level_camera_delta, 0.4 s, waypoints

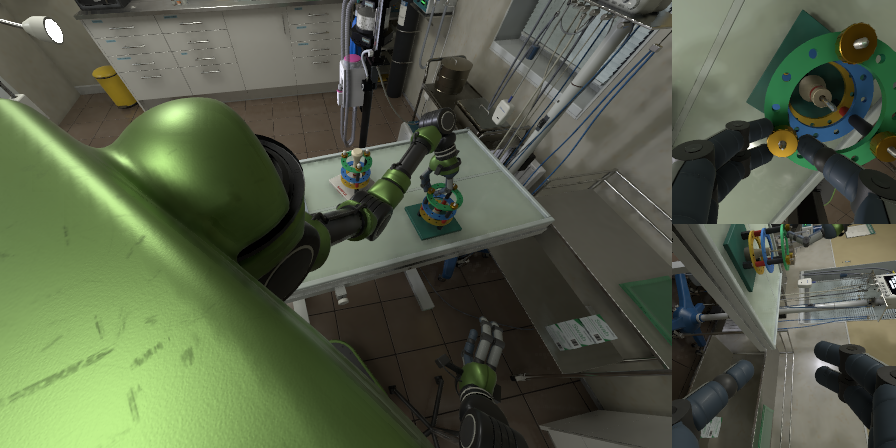R 340 615 103, 46 17 87, 8 -99 15, 49, tips 0 -34 145, 12 33 146, -12 33 146. L 336 642 567, 0 100 1, 70 0 -72, 18, tips 0 19 145, 12 -18 147, -12 -15 146. Base. Head 52 57. Camera 812, 0 84 55, 100 0 0

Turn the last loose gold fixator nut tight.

R500500500t500500500i500500500m500500500 L500500500500431500513t500505500i500493499m500491500 B500500500
